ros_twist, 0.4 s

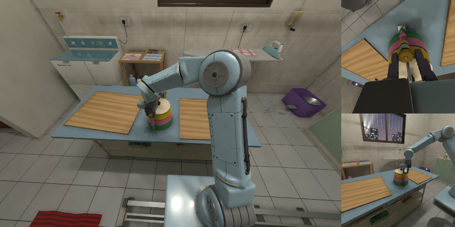R 446 306 186, 0 0 -100, 29 96 0, 33. Base. Camera 19 188 674, 67 3 -74, 4 -100 0

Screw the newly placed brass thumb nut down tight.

twist: {linear: {x: 0.003, y: 0.003, z: 0.001}, angular: {x: 0.00, y: -0.01, z: 0.32}}
gripper: {position: 0.019}
cmd_vel: {linear: {x: 0.000, y: 0.000}, angular: {z: 0.000}}
